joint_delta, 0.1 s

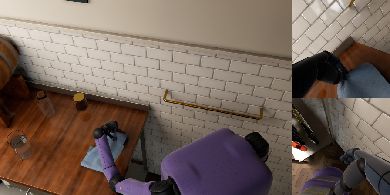R joints 8 32 -41 125 30 -87 83, 290 -107 818, -41 52 -75, 77 -25 -59, 83, tips 17 -11 104, 26 92 107, 7 92 107. L joints 53 29 -21 71 67 -70 -36, 641 266 1008, 17 -17 -97, -69 68 -24, 0, tips 16 -34 106, 26 -43 107, 7 -43 107. Torso joints 381. Camera -414 519 2465, 61 -28 -74, -47 -88 -5

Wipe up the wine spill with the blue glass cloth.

Rt500500500 L501465495466492542480500t505470485i500519488m500511494
